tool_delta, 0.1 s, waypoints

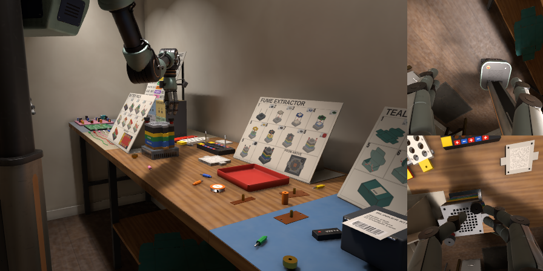R -148 144 1401, 0 100 0, 43 0 -90, 29, tips 0 -23 145, 12 22 147, -12 22 147. L -758 129 1278, 0 100 0, 99 0 -14, 126, tips 0 75 145, 12 -74 147, -12 -74 147. Base. Camera 350, 0 18 98, 100 0 0

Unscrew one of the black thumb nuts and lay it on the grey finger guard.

R505502503500500545501t500500500i500500500m500501500 L500500500500500500500 B500500500
